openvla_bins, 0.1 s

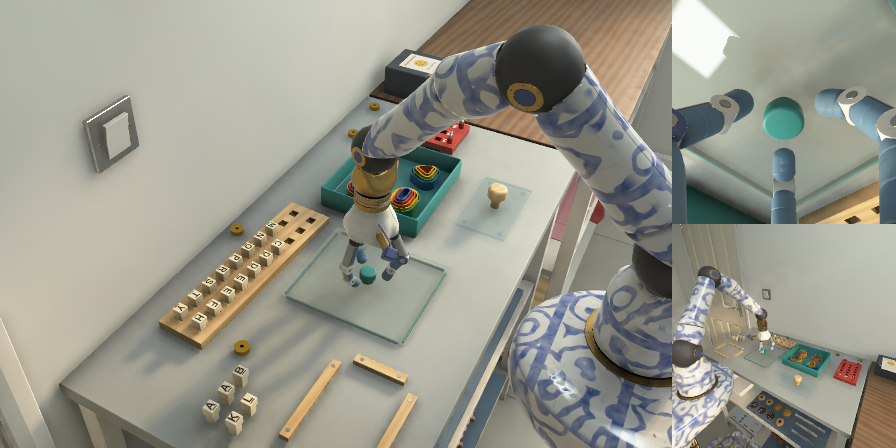R 56 79 1207, -2 77 64, -97 -17 18, 49, tips 0 -32 147, 28 16 147, -29 17 146. Base. Camera 864, 2 -77 -64

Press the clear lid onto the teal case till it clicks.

128 129 129 128 128 128 77 128 129 128 128 128 128 128 128 128 128 128 128
